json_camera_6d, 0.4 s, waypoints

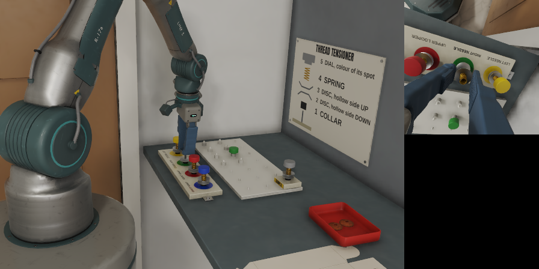R -53 34 1268, -7 90 44, -34 -44 83, 30. Base. Camera 517, 2 -94 -33
{"arm": {"position": [-0.053, 0.034, 1.268], "rotation": [-0.937, 0.090, -0.337, -0.341, -0.436, 0.833], "gripper": 0.030}, "base": [0.000, 0.000, 0.000]}

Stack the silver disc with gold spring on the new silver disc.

{"arm": {"position": [-0.053, 0.039, 1.269], "rotation": [-0.937, 0.095, -0.336, -0.343, -0.427, 0.837], "gripper": 0.025}, "base": [0.000, 0.000, 0.000]}
